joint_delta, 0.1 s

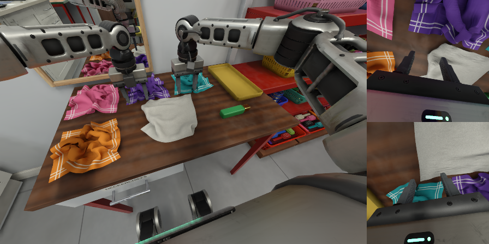R joints 96 29 -98 73 -83 87 -138, 542 -170 787, 0 0 -100, -2 100 0, 60. L joints 99 9 -104 63 104 -83 53, 536 38 787, 0 0 -100, 2 -100 0, 60. Torso joints 231. Base. Head -17 50. Camera 113 -23 1099, 61 -19 -77, -30 -96 0

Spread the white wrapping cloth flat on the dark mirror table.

R500500500500500499500500 L500500501500499500495500 B500500500
